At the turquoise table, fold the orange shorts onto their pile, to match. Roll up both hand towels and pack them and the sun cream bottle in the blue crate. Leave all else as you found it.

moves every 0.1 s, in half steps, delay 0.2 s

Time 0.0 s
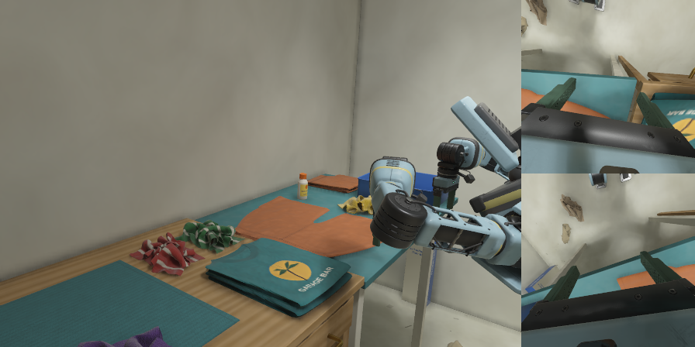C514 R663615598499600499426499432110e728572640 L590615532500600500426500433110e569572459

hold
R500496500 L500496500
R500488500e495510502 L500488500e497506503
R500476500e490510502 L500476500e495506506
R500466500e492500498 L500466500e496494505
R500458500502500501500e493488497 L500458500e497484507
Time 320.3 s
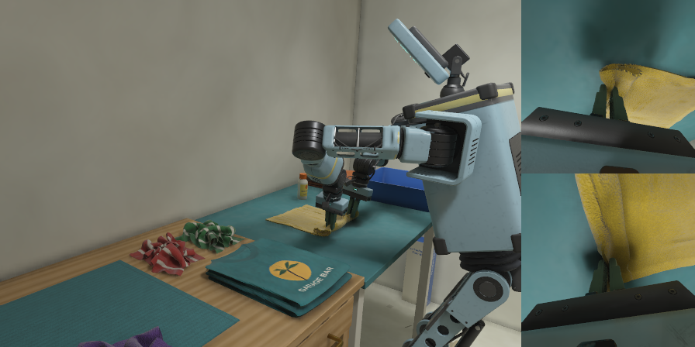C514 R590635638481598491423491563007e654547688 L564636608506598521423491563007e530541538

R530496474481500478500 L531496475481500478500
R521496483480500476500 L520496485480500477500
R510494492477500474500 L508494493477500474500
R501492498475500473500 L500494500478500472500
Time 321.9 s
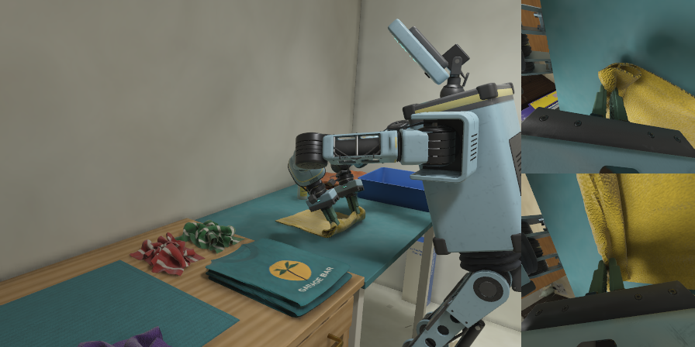C514 R595632635525585454433550556007e649554684 L568632605550585484433549555007e532550544

R483500512479500475500 L484500515480500476500
R485500513478500477500 L485500513480500476500
R483498512481500478500 L485500513481500478500
R483504512487500485500 L485504513487500485500
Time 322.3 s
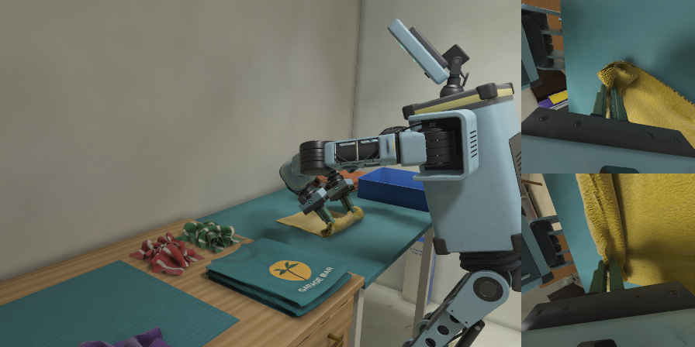C514 R591632638539572443444568547006e642560677 L565632608564572474443568547007e537557552

R483508512494500493500 L483508514493500492500
R484510515497500497500 L483512514497500497500
R486510511 L486512511499500497500
R493508506499500497500 L492508507
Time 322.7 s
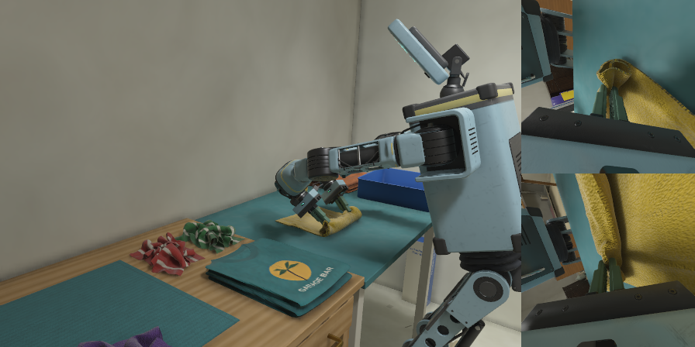C514 R587632640545563437451576541006e634566668 L561633610571563468450577540007e545564561

L497502503
hold
hold
hold
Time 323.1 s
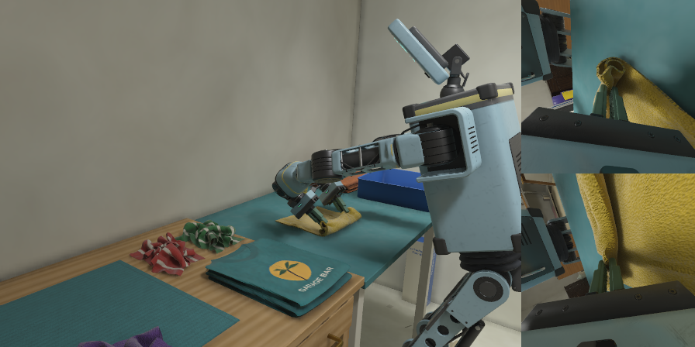C514 R586634641546562436452578541006e630568662 L560634612571562468451577540007e549566565

R499500502
hold
R497502503501500503500 L497502503501500503500
R493506506503500503500 L492506507503500503500
R490508508505500504500 L489508510504500506500
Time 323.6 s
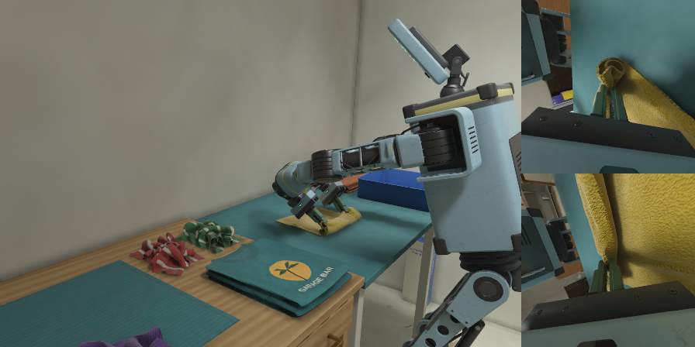C514 R586634642546563437451577541006e630568662 L560635612571563468450577540007e549566566

R490508508506500507500 L490508508504500506500
R493506506 L492506507505500504500
hold
hold
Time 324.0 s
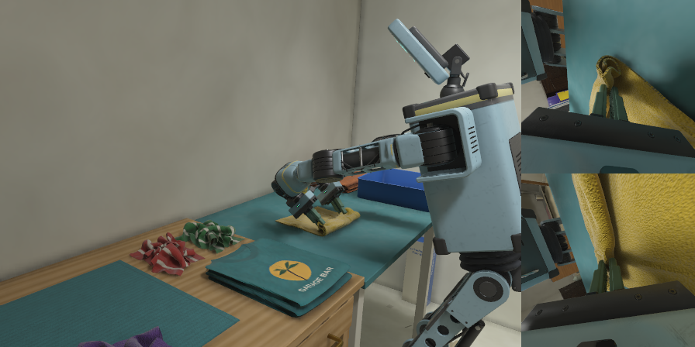C514 R584635644543566439448574543006e629567662 L558636613569566470448574542007e550566567

L498500499
R499500502502500501506 L498500499500500500505
hold
R499498502502500501518 L500498500501500503515
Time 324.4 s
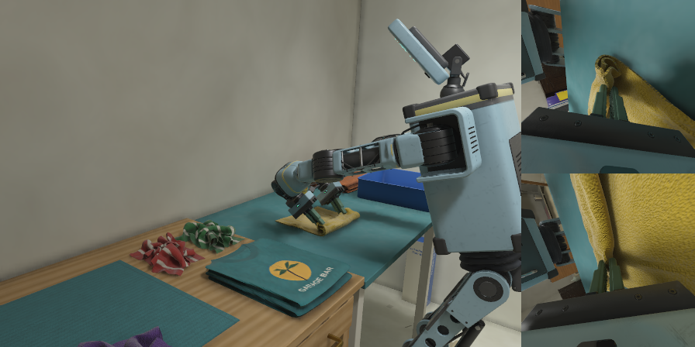C514 R584636644543566439448574544006e629567662 L557636614568567470447573543007e550566567

R497496501 L499496502
R497496503501500503500 L497494503501500503500
R491490505503500503500 L492492507503500503500
R484482515505500504504 L483482514505500504504
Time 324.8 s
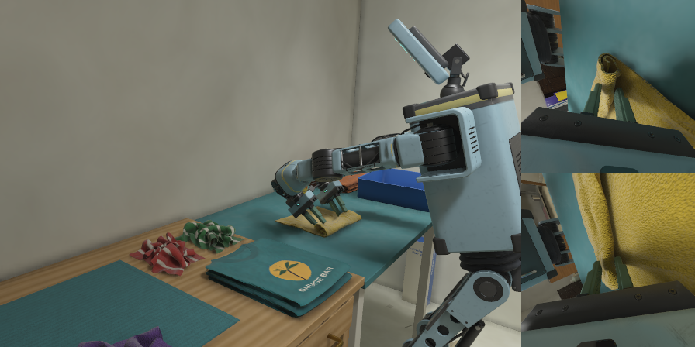C514 R583635644542568440448573544024e629567662 L557636614568568470446572543024e549566566

R478476519504500506500 L478474519505500504500
R479474517504500506504 L478472519506500507504
R483476512508500510500 L483478512508500510500e482466492
R492484507515498516500 L491486505514500517500
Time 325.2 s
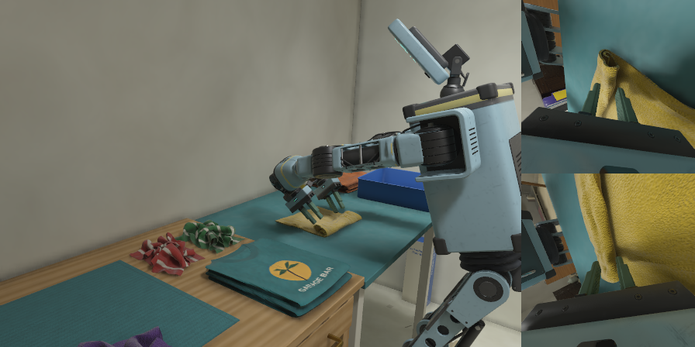C514 R580631647540571441445569546032e628564662 L553632617565571472444569545032e549563568

R499490502519500522504 L500490500517500521505
R503494497521500525500e548452564 L504490495520500524500
R506490496521500525505 L507490494521500525504
R510490493521500525500 L510490492521500525500
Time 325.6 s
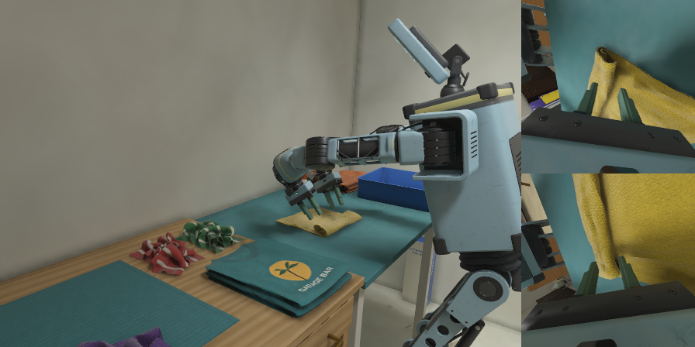C514 R578628648528583452435553554036e636555673 L552628618553583482434553553037e540552558

R510492492521500525504 L511492490521500527504e473452453
R511494490521500525500 L511494490522500528500e478452457
R511496490521500527505 L513496491523500526505e483458461
R513498491522500528500 L513498491521500525500
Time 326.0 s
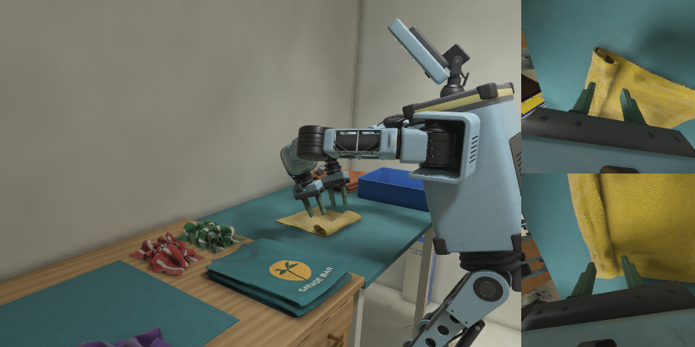C514 R580626647513593465428533561045e643548680 L554627617537593494427533560045e534545550

R510496492523500526500 L510496492521500525500
R510500492520498523500 L510500492520500524500
R510504492519498522503 L510504492518500524503
R510504492519500522500 L509504491519500522500
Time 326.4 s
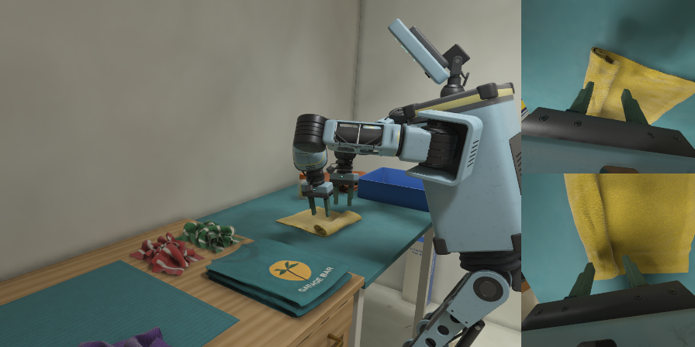C514 R583625645494598480424508564050e650541685 L556626615519598510423508563050e531536542

R510504492520500523500 L510504492519500522500
R510504492520500523500 L511504490518500524500
R511506490519500522503 L511506490518500524503
R513508491519500522500 L509508491518500524500
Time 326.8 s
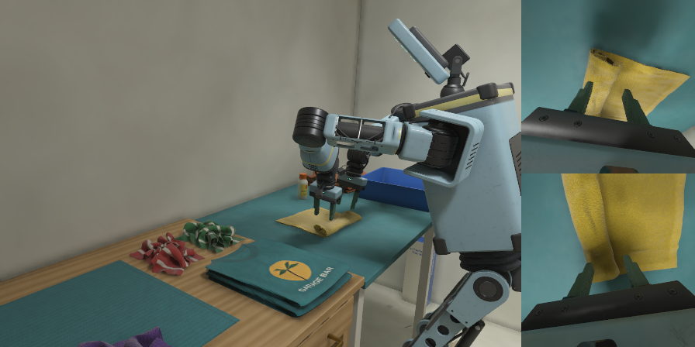C514 R585626643478597494423486563053e653537687 L558627613502597523423487563053e531532539

R513510491520500523500 L509510491518500524500
R513510491520500524500 L510510492520500523500
R510508492517500521500e500524500 L512508492518500519500
R504504495509500513500 L506504496510500511500
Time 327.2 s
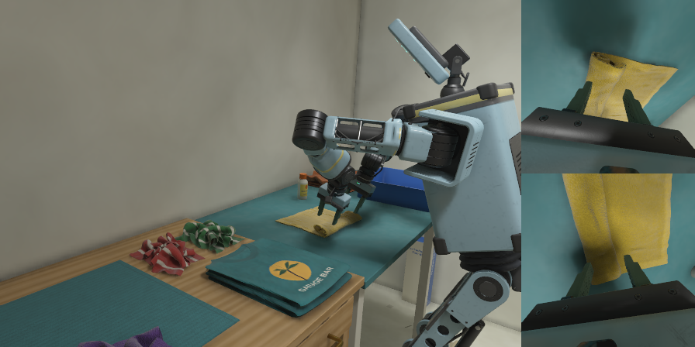C514 R588628640462592507427466560056e654539687 L561629611486592536428466560056e530533538

hold
R500502500
hold
R501504498499500497500 L503502499
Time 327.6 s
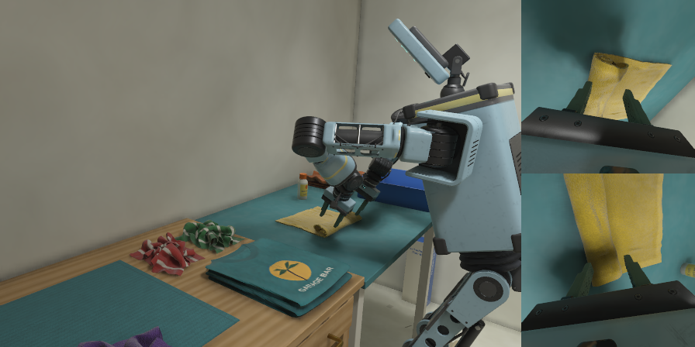C514 R589628639454588512431456557056e654542688 L562629610480588542430457557056e530538537

R507512494497500497500 L507512494497500497500
R510520492494500493500 L510520492494500493500
R510524492493500492500 L510524492494500493500
R507522494494500493497 L507524494494500493497
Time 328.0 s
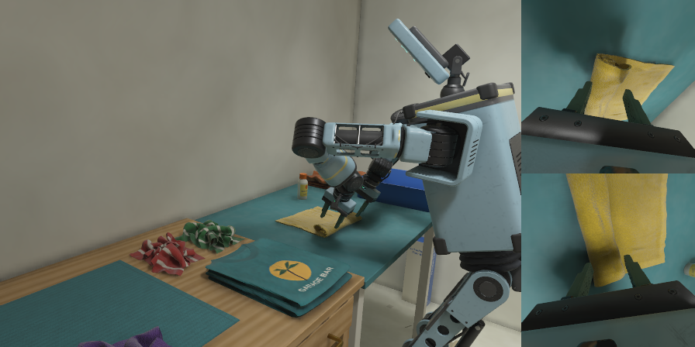C514 R590630638456589511430459558056e654543687 L563631609482589541429459558056e530539537

R503524497496500494497 L504524495494500493497
R501522498496500494497 L501522498495500496500
R500518500495500496500 L500518500495500496500
R499514502495500496493e496500498 L499514502497500497493e501514498
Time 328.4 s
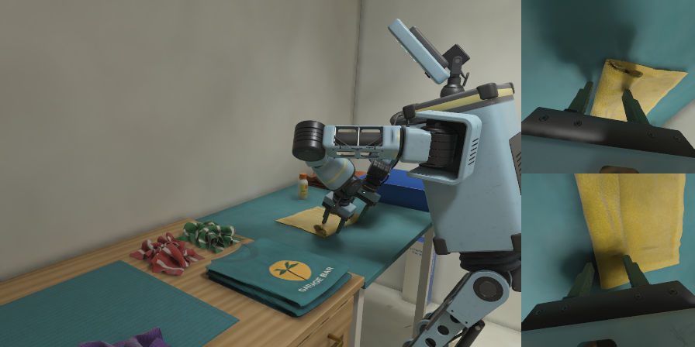C514 R591635637461592507428465560053e653545687 L564636608486592537428465559053e530541538

R498510504498500499500e495498498 L497510503e500514496
R494504504502500501492e496500498 L494506504500500500492
R493502506e498502499 L493500506502500501500
R493500506502500501490 L493500506502500501490
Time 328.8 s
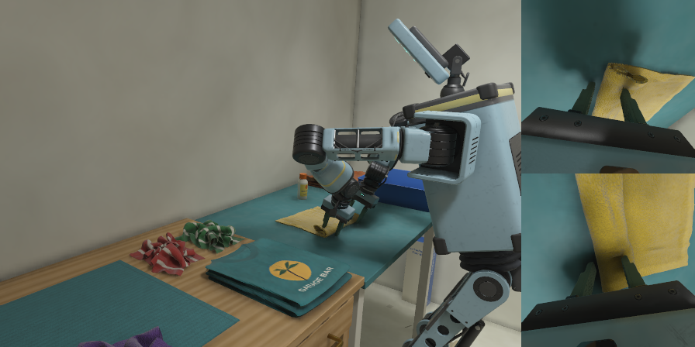C514 R591638638463593506427467560040e653546687 L564639608488593536427467560040e530544538

R495502506500500500490 L493502506500500500490
R495500506498500499494 L495500506498500499494
R495500506 L495500506
R496500505498500499490 L496500505499500497490
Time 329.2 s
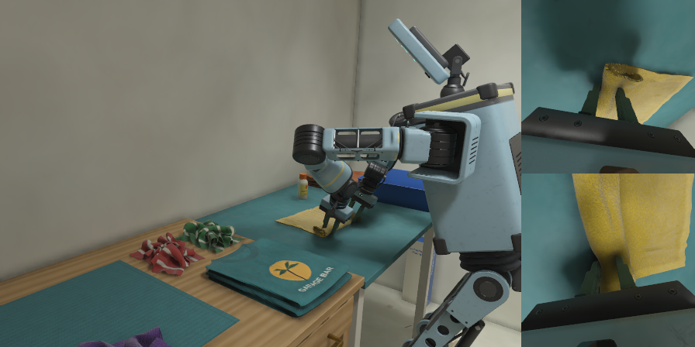C514 R589638639463593506427467560024e652546686 L562639609487592536427467560029e530544538

R495500502497500497490 L495500502497500497490
R497502501496500494492 L495500502495500496492
R497500501494500493492 L497500501496500494492
R499500502495500496493 L499502502496500494493
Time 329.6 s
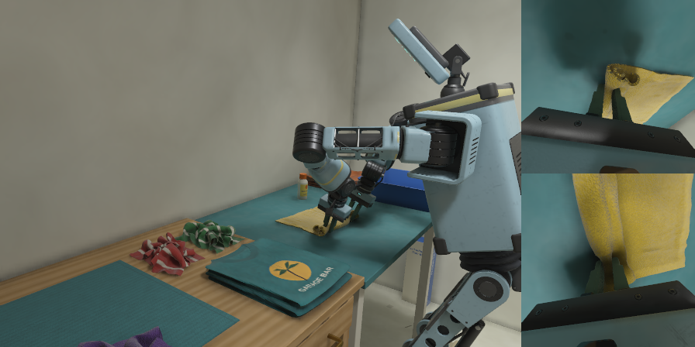C514 R588638640464593505427469561013e652545686 L562639610489593534426469560013e530543539

R500500500496500498493 L500502500497500497494
R500502500498500499494 L500502500498500499494
R500502500501500498494 L500502500500500500494
R500502500501500498494
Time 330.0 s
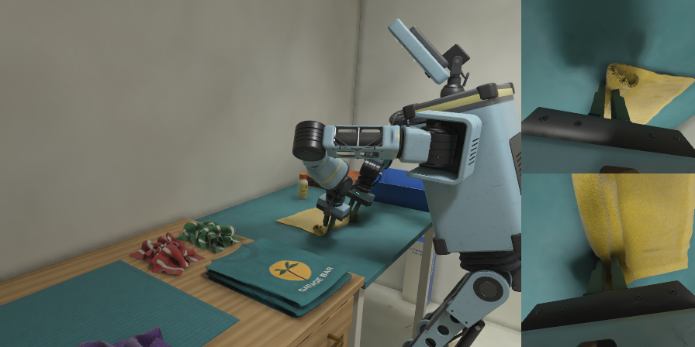C514 R588638640466594502426472561012e652544686 L561638610492594532426473561011e530542539

hold
R501498498496500498500 L503500499498500499500
R504492495493500492500 L507494494493500492500e498502495
R508488493489500486500e495474498 L511490490487500485500e497502488
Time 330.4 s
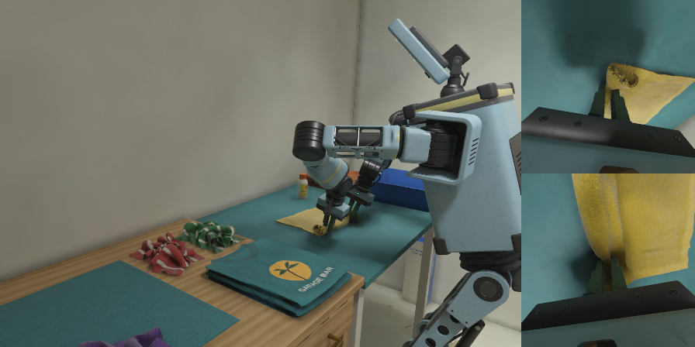C514 R588638640467594502426473561012e652544686 L561638610492594533426473561011e530542539

R510488492486500483500 L515490487486500483500
R512490488484500482500 L520490485486500483500
R521496483483500479500 L528496478483500479500
R525496479481500478500 L532496473481500478500
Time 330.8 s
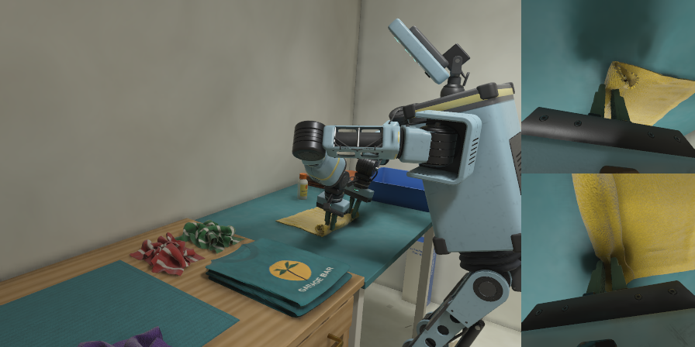C514 R591635638479597493424488563012e651540686 L564636608503597523423487563011e530541538

R525496479480500477500 L532496473481500478500
R522496481480500476500 L526496477480500476500
R511494490479500475500 L514494489479500473500
R501492498477500474500 L503492499478500472500
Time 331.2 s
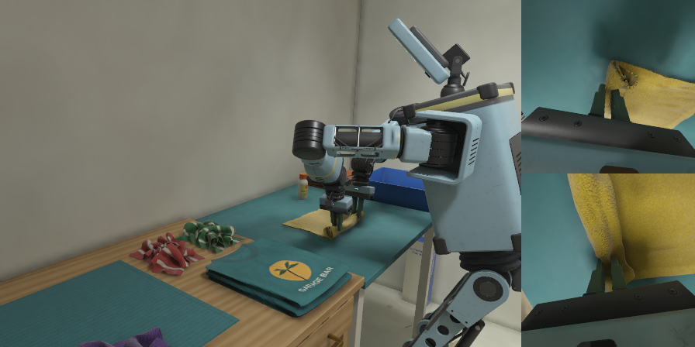C514 R595635634493598481423507564012e651540686 L570635603517598512423506563011e530541538

R496490505476500471500 L495490506476500471500
R493488506476500471500 L491490509476500471500e507520523
R490490507478500472500 L489490510478502472500
R490492508477500474500e473526481 L487490509479500473500
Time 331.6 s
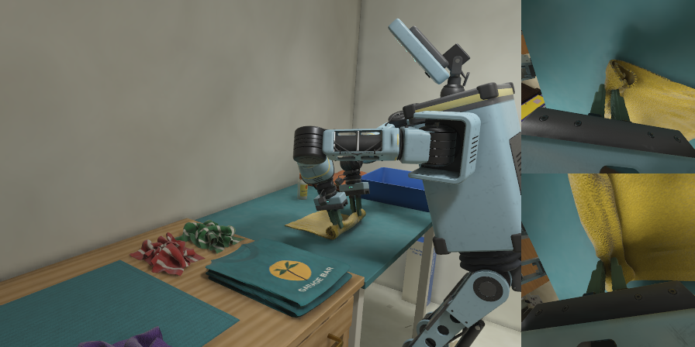C514 R595633634512593465427532561012e650545685 L570634603537593495426532560011e531545539

R487494509479500475500 L486494511479500473500
R487496509480500476500 L485498513479500475500
R486500511480500476500 L484500515480500477500
R485500513480502477500 L482500516480500477500
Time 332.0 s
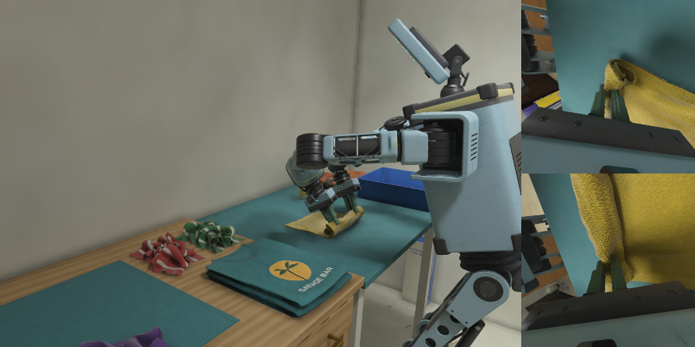C514 R592631637531581450437557553012e643552680 L567632606556580480437558552011e534553547

R486502511480502477500 L481502513480500476500
R485504513481500478500 L483504514483500479500
R483506512489500486500 L482506516491500487500
R483508514496500494500 L482510516494500493500
